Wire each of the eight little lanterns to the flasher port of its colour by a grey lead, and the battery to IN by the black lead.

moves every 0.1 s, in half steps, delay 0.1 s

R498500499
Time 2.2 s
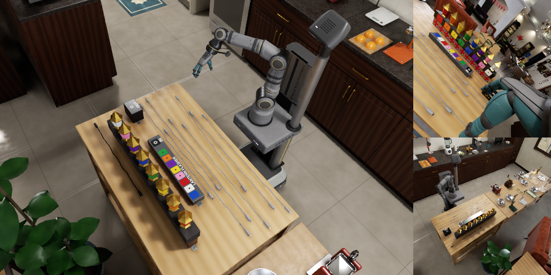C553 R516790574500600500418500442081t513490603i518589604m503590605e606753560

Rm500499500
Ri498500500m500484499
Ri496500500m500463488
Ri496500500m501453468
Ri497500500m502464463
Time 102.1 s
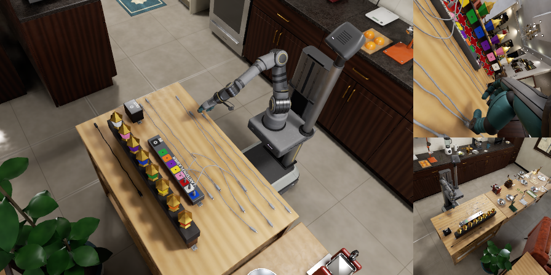C553 R518837547474594523410485459015t514521591i514558592m505537563e614778595

R515514538544486501500
R511530537542486501500
R507550537539488501500
R500570531535488501500
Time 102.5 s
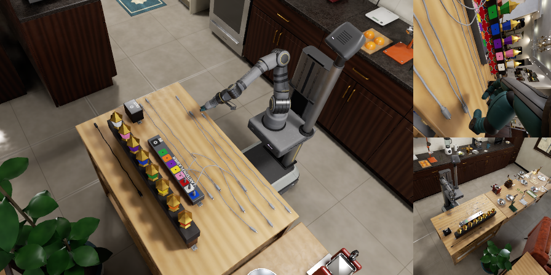C553 R521840554470584545415497448015t514521591i514558592m505537563e616777594

R496582527529490501500
R493574519521492499500
R494556513513496500500
R496532507
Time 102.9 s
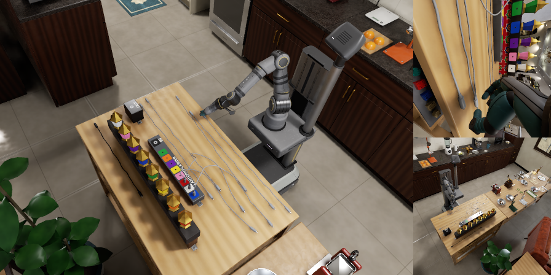C553 R520852559467576556418506443015t514521591i514558592m505537563e614773586

hold
R498504499
hold
R498500499
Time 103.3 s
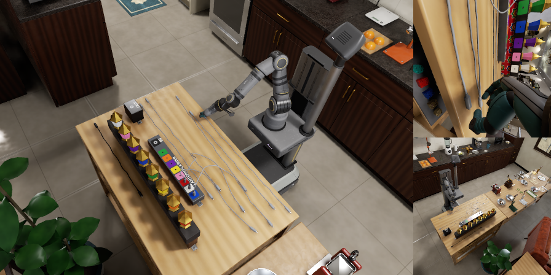C553 R520855560466574558418507443015t514521591i514558592m505537563e612773583

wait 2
R497510501500498500500t500501500i500499500
R495520502
R494532504
R494538504
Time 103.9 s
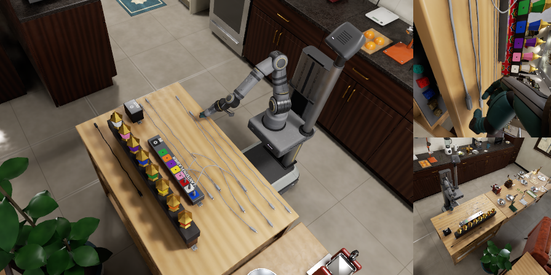C553 R520856560466574558418507443014t514521591i514558592m505537563e611774584

R496536503
R497528501
R498516499
R498508499
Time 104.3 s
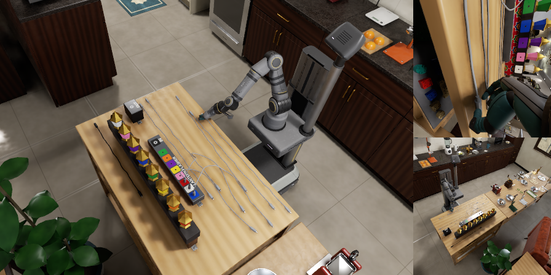C553 R519862561466574557418507443013t514521591i514558592m505537563e606776587

R500504500
hold
hold
Rt500502500i500497500
Rt501504500i501495500
